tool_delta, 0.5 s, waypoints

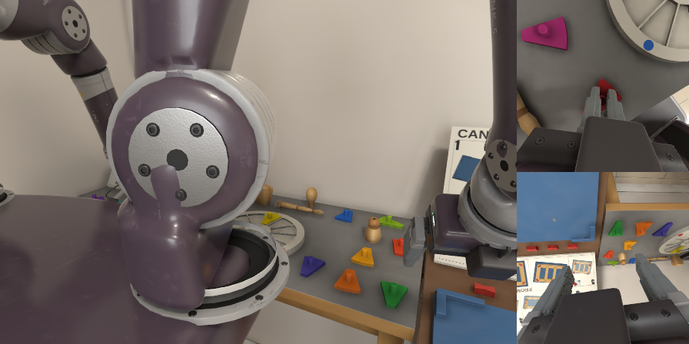R 241 224 344, 18 76 62, -96 1 27, 94. L -228 355 729, 38 91 14, 34 0 -94, 12. Base. Camera 383, -1 29 96, 100 2 0

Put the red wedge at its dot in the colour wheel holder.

R500500500 L544524474491502516488 B500500500
